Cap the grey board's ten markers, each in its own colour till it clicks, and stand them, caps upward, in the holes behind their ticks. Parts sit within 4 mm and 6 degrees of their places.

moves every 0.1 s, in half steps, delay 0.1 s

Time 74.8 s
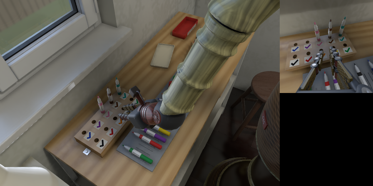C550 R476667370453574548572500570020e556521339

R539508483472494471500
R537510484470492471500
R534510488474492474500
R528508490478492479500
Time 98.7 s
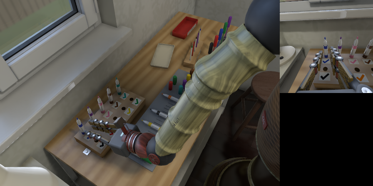C550 R448665353420538545550501587024e554544329

R543502488479504467500
R543502488479502466500
R545504489479502466500
R543504488479502466500
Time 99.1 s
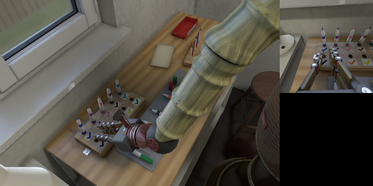C550 R456666350431560540551502586020e555533330

R543508488479502466500
R541508489479502467500
R542510491481502467500
R541510489479502467500
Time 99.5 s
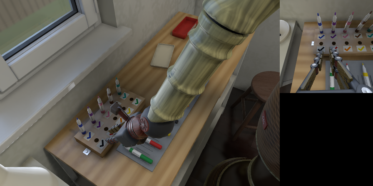C550 R466668347451582529553502585020e550519333

R536510489480500469500
R532508493484500472500
R528508494484502474500
R524508496486502478500
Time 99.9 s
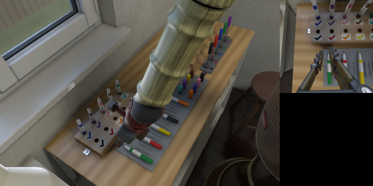C550 R472670345468593519554501584020e541512335

R521508498488502481500e461502517
R522508499488502483500
R523506497488500481500
R523510497486500478500
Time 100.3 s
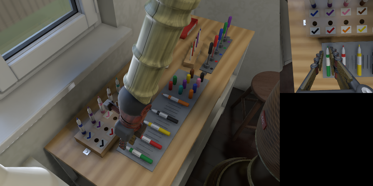C550 R477673344484598510555501583020e532509339

R519512494484500474500
R515508494487500480500
hold
R503496501497500499500
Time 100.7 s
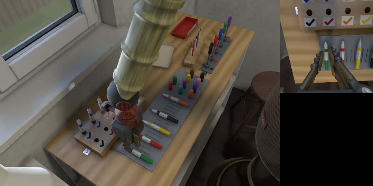C550 R480675343500600500555500583020e529513342

hold
R503496501
hold
R502506499
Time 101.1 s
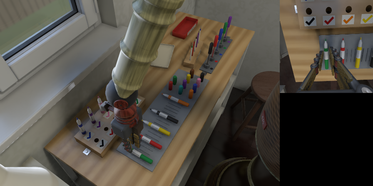C550 R480675343500600500555500583020e529513342

R503518497
R506526498
R504524500
R504518500
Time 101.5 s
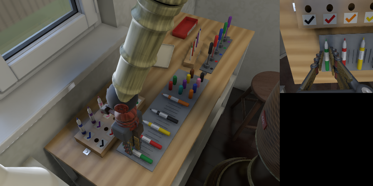C550 R480680342500600500555500583020e527517342

R503510501
hold
R503498501
R503498501500500500481
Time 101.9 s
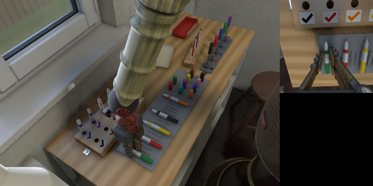C550 R480682342500600500555500583020e527518342

hold
hold
hold
hold
hold
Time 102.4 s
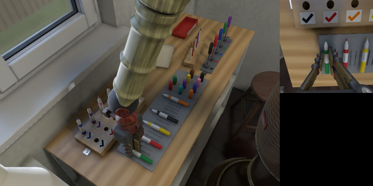C550 R480682342500600500555500583015e527519342

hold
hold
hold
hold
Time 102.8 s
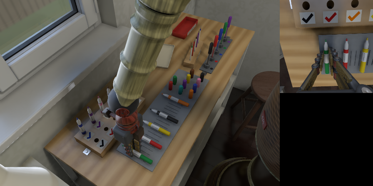C550 R480682342500600500555500583014e527518342

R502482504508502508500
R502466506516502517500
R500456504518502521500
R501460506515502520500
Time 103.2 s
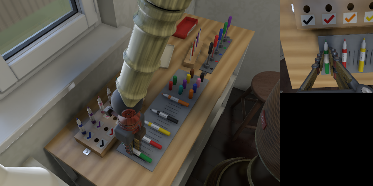C550 R480678343492599507556499583015e530512338

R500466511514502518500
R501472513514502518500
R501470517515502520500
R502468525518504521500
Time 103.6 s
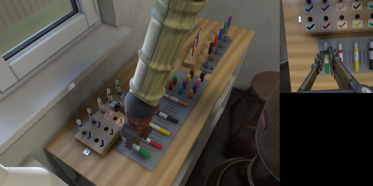C550 R480672345479596517558498582015e537508335

R505468533518504523500
R507468541522502525500
R506468550525502528500
R506470554523504529500
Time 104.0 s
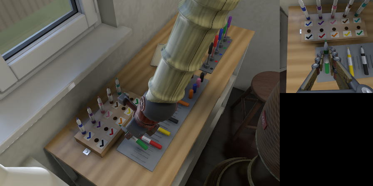C550 R479665351465589530560497580014e547508334

R505472557523504529500
R503474562525504528500
R504478564526504530500
R505480563526504530500
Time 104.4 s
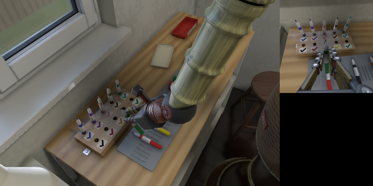C550 R479659363448573545562496578014e555512335

R507482562526504530500
R508482564523504529500
R508486564523504529500
R508490560526504530500
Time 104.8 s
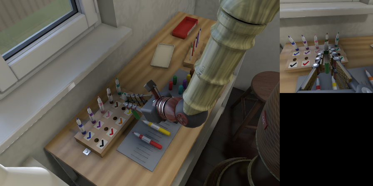C550 R479655376435550557565497576014e557521338

R508494558526504530500
R508496553525504528500
R508498549525506528500
R507502543526506530500
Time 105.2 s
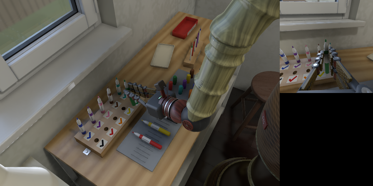C550 R480654388428524565567498574014e554535342

R508508534523504527500
R509518520513502516500
R508522509
R505512502
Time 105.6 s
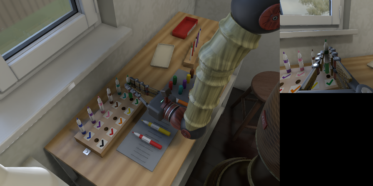C550 R480656395428501569569500572014e551553345

Re518514501
Re517506499
hold
hold
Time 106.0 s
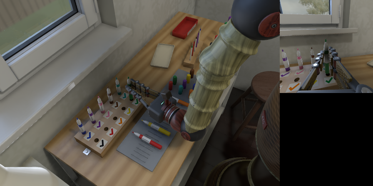C550 R481658395428500569569500572014e553555345

R501498506499500498500
R502500510497500497500
R503504507
R503508503
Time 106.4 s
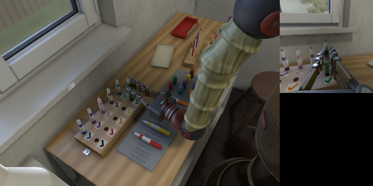C550 R481658396428502569569499572014e553555346

R504510500
R502512499
R501522502
R503532501
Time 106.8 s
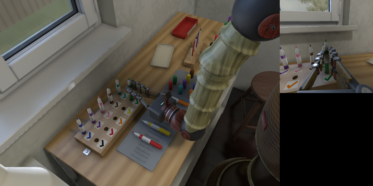C550 R481661396428502569569500572014e553559346

R503528501
R503520501
R503510501
hold
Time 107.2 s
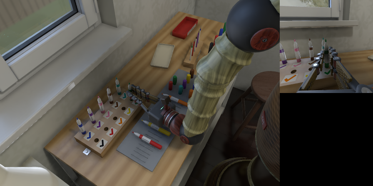C550 R481667396428502569569500572014e552563346

hold
R503496501499500498510
hold
hold
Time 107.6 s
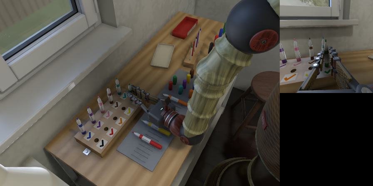C550 R480668396428503569569499572014e552564346

hold
hold
hold
R501498502
